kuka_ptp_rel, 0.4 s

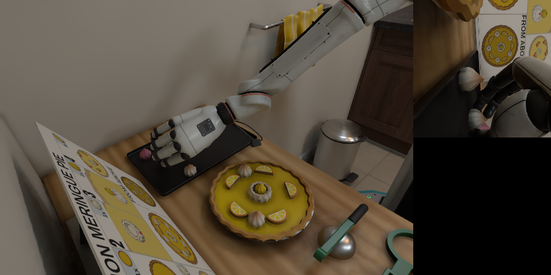R joints 48 51 83 -32 -29 -19, 672 -614 884, 26 -74 -62, 97 19 18, 28, tips 19 41 176, 30 90 178, 6 89 178, -18 85 173, -39 88 155. Torso joints 517. Camera 991 -122 1370, -56 -57 -60, -68 73 -6

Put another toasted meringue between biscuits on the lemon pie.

PTP_REL {A1 0.00, A2 -1.18, A3 0.40, A4 -1.23, A5 0.69, A6 0.98}
GRIP(12.4)
SET_thumb({thumb_x 0.0, thumb_y 1.2, thumb_z 0.2})
SET_middle({middle_x 0.0, middle_y -1.2, middle_z 0.0})
